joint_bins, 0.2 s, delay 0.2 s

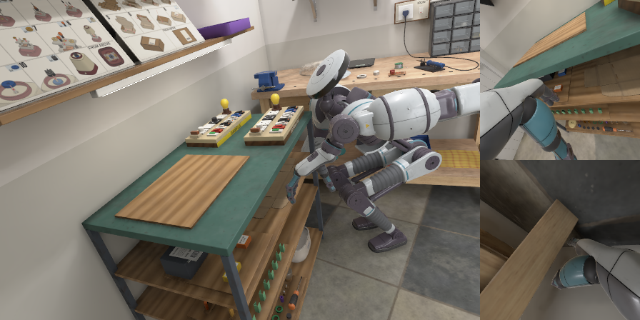R joints 63 20 0 34 -65 -89 -53, 523 -727 143, -27 -76 59, -20 -55 -81, 105, tips 30 58 150, 38 177 119, 5 188 127. L joints 96 128 -40 132 108 -48 16, 533 505 781, 1 0 -100, -100 4 -1, 119, tips 22 14 152, 30 -130 154, 6 -130 154. Torso joints 24. Base. Camera 773 1356 1385, -2 -90 -44, -97 12 -20

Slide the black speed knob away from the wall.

129 126 127 128 127 126 128 230 128 128 128 128 128 128 135 130 126 128 128 128 128 128 128 128 255 128 128 128 128 128 128 128 128 128 128 128 128 128
